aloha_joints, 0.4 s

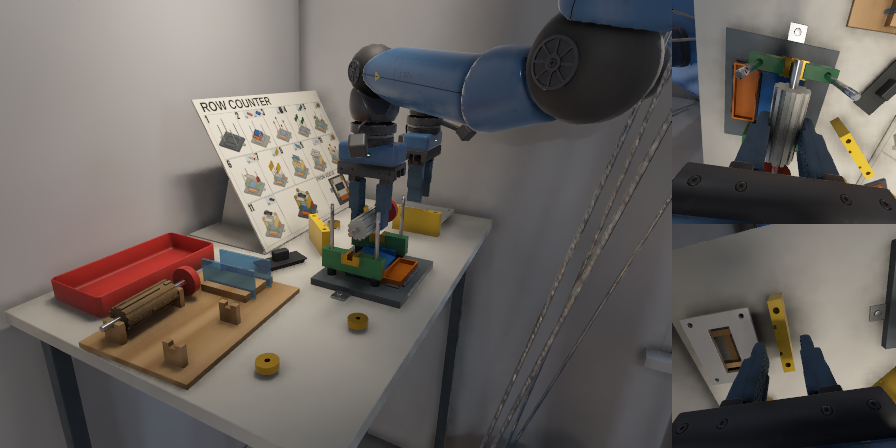R joints -1 -8 102 0 -93 2, 383 -213 86, 0 -1 -100, 2 100 -1, 36. L joints -33 3 92 0 -95 -57, 392 12 95, 0 0 -100, 100 0 0, 33. Torso joints 808. Base. Camera 129 626 326, 44 -83 -34, -88 -47 2
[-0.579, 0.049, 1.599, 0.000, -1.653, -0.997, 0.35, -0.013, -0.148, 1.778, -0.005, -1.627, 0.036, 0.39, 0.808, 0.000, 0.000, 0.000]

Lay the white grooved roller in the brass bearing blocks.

[-0.578, 0.048, 1.564, 0.000, -1.614, -0.998, 0.23, -0.013, -0.148, 1.777, -0.005, -1.627, 0.036, 0.39, 0.808, 0.000, 0.000, 0.000]
